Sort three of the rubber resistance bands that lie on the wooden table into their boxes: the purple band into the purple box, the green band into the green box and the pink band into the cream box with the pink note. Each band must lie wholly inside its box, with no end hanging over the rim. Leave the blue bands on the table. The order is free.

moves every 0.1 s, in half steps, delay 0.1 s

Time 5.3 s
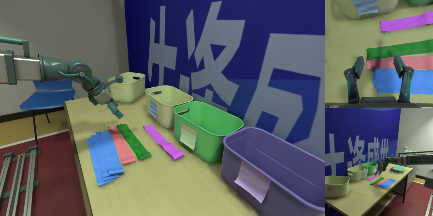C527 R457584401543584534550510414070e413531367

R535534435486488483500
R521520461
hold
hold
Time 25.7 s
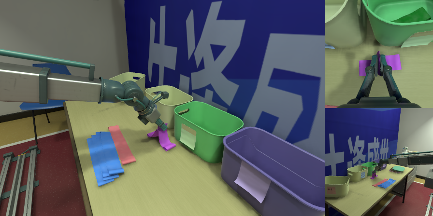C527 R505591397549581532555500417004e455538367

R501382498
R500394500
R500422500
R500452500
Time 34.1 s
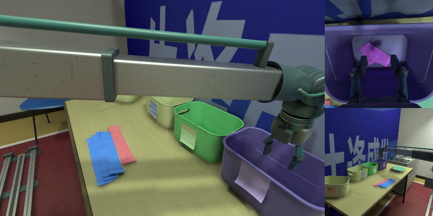C527 R588576337518598511552500415057e552516328

R429396528517500472500
R400432539513502475500
R380472545511502479500
R369500550510504482500
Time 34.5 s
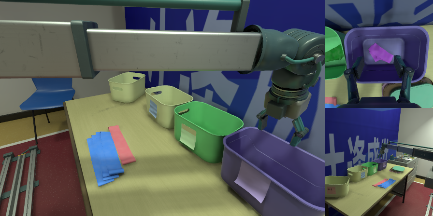C527 R577560342532593519552500414070e531507329

R365518548509504484500
R363526549508502486500
R362530551507502488500
R363530549507502488500
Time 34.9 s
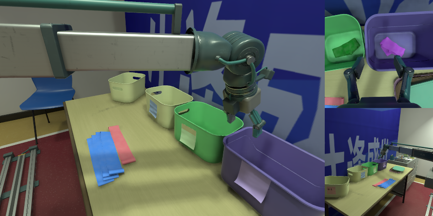C527 R556562349540589522550499413070e506512333

R365530550
R365532550
R363532549
R362530551501500498500
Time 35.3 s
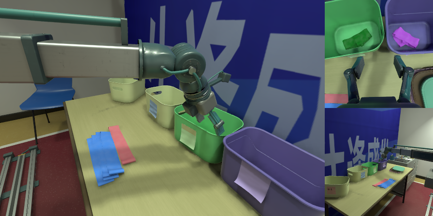C527 R535567357544586524549499413070e483517339

R363530549
R363532549
R363532549
R363532549
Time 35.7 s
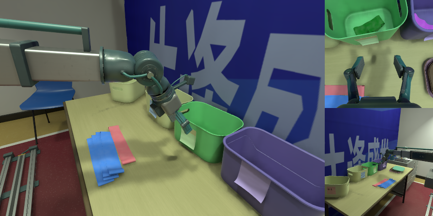C527 R513572365545586524549499413070e461521345

R363534549503500499500
R363534549
R364536547
R363536549503500499500
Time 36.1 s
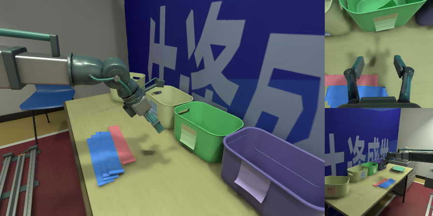C527 R491577373546585525549499413070e440526350

R365536548502500496500
R364538547502500496500
R365538548502500496500
R370538548503500497500
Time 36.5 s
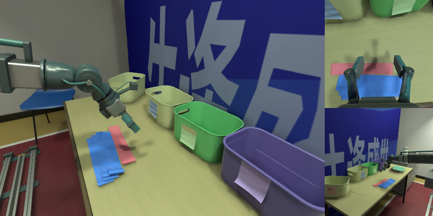C527 R470583380547584525549499413070e419531355

R386534542503500497500
R407528533
R438518521
R467510512
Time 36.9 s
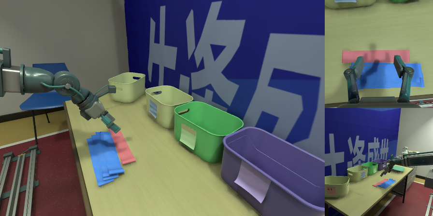C527 R453588387549583526548499412070e404534358

hold
hold
hold
hold
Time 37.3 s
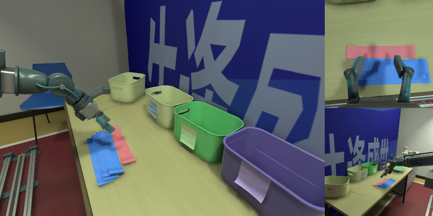C527 R450589388549583527549500413070e403535358

R511520505
R522540510
R535562515
R540574518499500502500
R538576517
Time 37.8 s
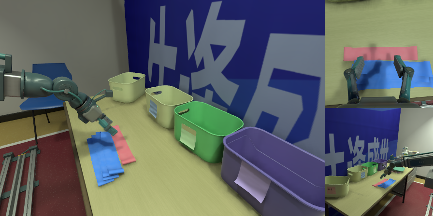C527 R453595389549583527549500413070e407541361

R533568514
R523556508499502502500
R515546505
R507540503
